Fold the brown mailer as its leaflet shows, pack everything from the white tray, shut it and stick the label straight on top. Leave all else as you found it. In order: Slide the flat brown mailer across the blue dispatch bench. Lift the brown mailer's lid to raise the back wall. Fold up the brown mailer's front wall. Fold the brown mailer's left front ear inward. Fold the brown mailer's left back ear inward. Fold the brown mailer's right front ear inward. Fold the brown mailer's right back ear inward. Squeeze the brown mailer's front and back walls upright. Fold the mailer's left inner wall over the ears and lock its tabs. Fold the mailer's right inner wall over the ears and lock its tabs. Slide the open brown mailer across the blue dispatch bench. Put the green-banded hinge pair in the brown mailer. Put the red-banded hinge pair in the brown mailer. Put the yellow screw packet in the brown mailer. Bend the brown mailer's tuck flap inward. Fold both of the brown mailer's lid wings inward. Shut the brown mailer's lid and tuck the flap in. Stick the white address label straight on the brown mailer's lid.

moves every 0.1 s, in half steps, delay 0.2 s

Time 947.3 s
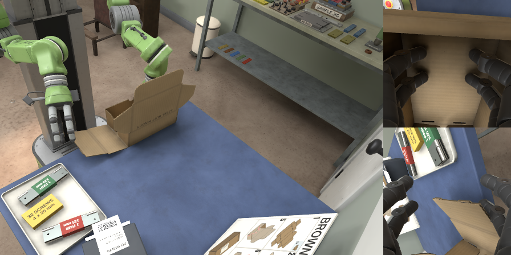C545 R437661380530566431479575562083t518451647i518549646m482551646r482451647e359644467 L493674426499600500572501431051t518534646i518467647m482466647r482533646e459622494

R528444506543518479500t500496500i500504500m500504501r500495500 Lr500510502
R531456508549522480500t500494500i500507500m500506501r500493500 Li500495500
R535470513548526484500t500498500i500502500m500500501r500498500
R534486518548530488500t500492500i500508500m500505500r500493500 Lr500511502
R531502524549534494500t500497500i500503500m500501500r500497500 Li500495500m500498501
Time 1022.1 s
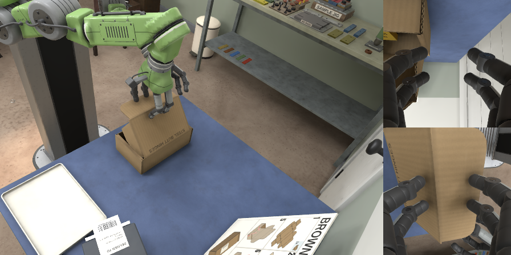C545 R492635397487598513430482569052t518466647i518534647m482534647r482466647e430589417 L513649431559565452563499578049t519532647i518468647m482468647r482532647e440625527

R493514505496500498500 L544452504532524518500t500508500i500492500m500492500r500508500
R493514505 L535476494529548512500t500510500i500490500m500490500r500510500
R496510503498500498500e494506503 L526498487523566507500
Rm500499500 L523506481520574505500r500504500
L523508479518580504500
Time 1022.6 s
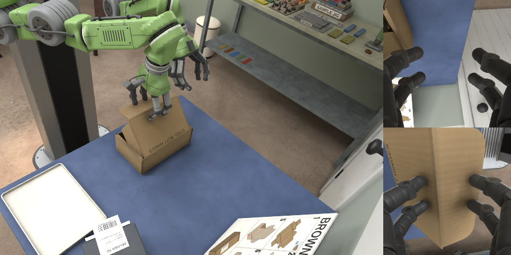C545 R491639398489599510429485569053t518466647i518535647m482535647r482466647e428594419 L526638434541586469574489567063t519540647i518461647m482461647r482539647e452616505

L521512478518580504500
L519510476518580504500
L513514473515578506500
Ri500498499 L496520469511576507500
L476530465507572511500
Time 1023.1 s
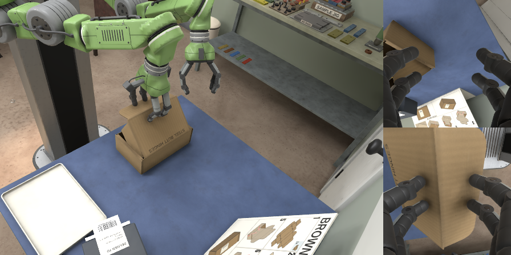C545 R491640398490599510429486569053t518466647i518535647m482535647r482466647e427594419 L531640428513593465599487503070t519543646i518457647m482457647r482543647e466611495

L455540458504572513500
Rt501500500 L445550455502570514500
Rm500498500 L454558464500552512500
Ri500501501 L473560478499530506500
L487546492500512502500
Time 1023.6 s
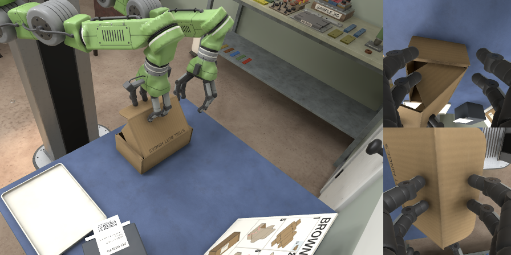C545 R491640398490599510429486569051t518466647i518533646m482535647r482466647e427594419 L524649419483595473581498441070t519543646i518457647m482457647r482543647e477608485

Rm500498499 L494526499
Rt499500500 L498514502
L498514502
hold
Rm500501501
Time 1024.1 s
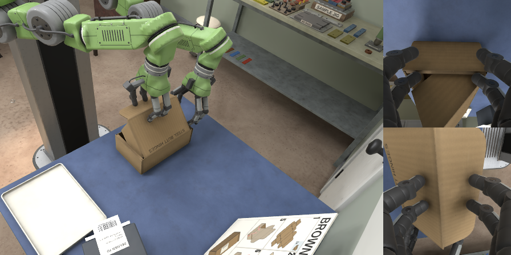C545 R491640398490599510429486569053t519466647i518534647m482533646r482466647e427594419 L520659416476594475571500430070t519543646i518457647m482457646r482542646e478612483

hold
hold
R498508500491500491500m500501500 Lm500501501
R496516501482500482500e465544520
R496520501479500477500 Lr500502501
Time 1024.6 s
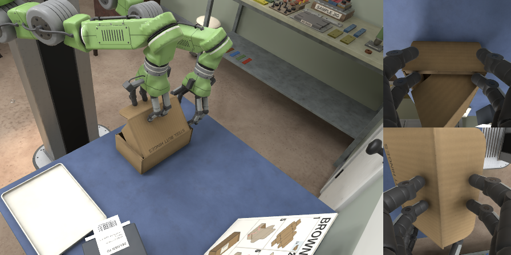C545 R491640398490599510429486569053t518466647i518534647m482534647r482465647e427594419 L520659416476594475571500430070t519543646i518457647m482456646r482542646e479612482

R498520500477500477500
R502526496479500477500
R507532493480500479500 Lm500501501
R507534493482500482500m500499500
R505534495482500484500i500498500
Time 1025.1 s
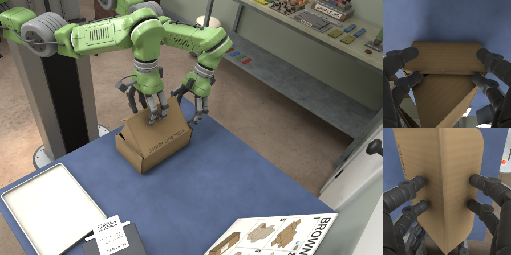C545 R492645397509599492429512569053t518466647i518535647m482535647r482466647e418608425 L520659416476594475571500430070t519543646i518457647m482457646r482543646e479612482

R498532502480500481500 Lm500501502r500502501
R491530509482500480500i500498499
R489524509493500493500m500498500
R491524507507500507500 Lm500501501
R494522503511500511500t500510498i500493499m500492499r500514498
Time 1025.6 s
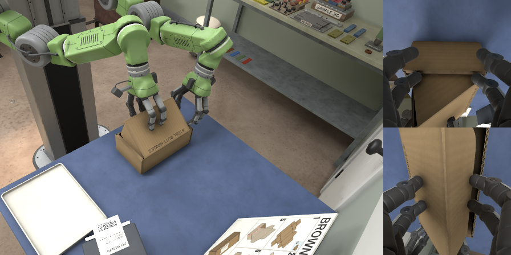C545 R492651397524594477433533566056t518462647i518534646m482535646r482462647e409621429 L520659416476594475571500430070t519543646i518457647m482457647r482543647e479612482

hold
Rt500511499i500492499m500491498r500513498
Rt500505500i500491499
Ri500492499r500509499
Ri500494499m500494499
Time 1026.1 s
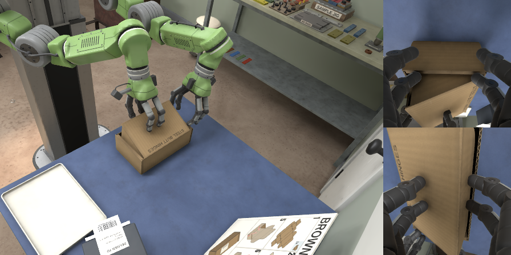C545 R491654398520596481431528567049t518467646i518532646m482532646r482465646e409621429 L520659416476594475571500430070t519543646i518457647m482457647r482542647e479612482

L496514501m500501500r500503500
R498504502502500502500t500503500i500496500m500496500r500507500
R491506507505500507500t500501500i500499500m500499500r500502500
R482506514509500509500t500499500i500501500m500501500r500499500
R477506519512500514500i500501500m500501500 Lr500503501
R477506521516500516500t500500499i500503500m500503500r500500499
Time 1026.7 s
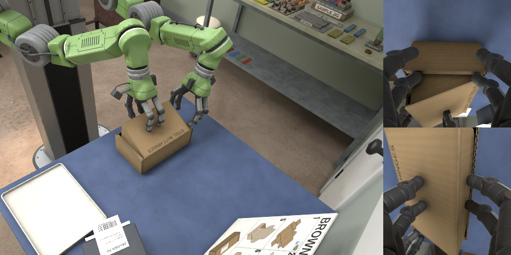C545 R490654399518597482431525568051t518464647i518531646m482531646r482463647e409620429 L520659416476594475571500430070t519543646i518457647m482457646r482543646e479612482

R479510520518500518500t500499500i500503500m500503500r500501500 Lm500502501
R482512516516500516500i500503500m500503500r500501500 Lr500504501
R487516510514500514500
R491518505511500511500r500504500
R496518503509500509500r500505500
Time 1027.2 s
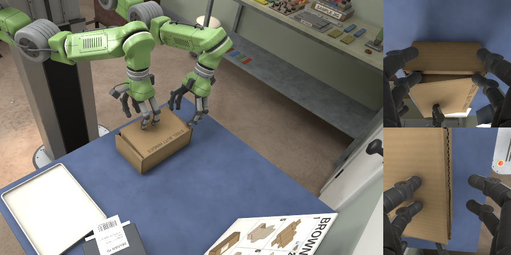C545 R485656404506600494429508570056t518461646i518534646m482534646r482458646e411616428 L520659416476594475571499430070t519543646i518457647m482457646r482543647e479612482

R498518502507500507500t500501500r500506500
R498512502
Rr500506500
hold
Rr500506500
